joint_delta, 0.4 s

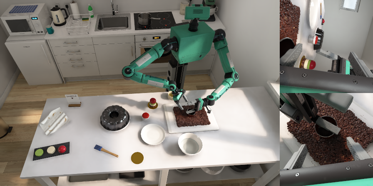R joints 47 70 -75 132 45 -45 28, 470 -217 116, 45 43 -78, 68 -74 -1, 92. L joints 40 13 -69 85 123 -26 8, 527 -207 129, 4 -100 -7, 0 -7 100, 108. Torso joints 795. Base. Camera 1437 -870 1443, -66 18 -73, 29 96 -2

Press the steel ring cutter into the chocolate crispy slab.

L495498503495500496494500
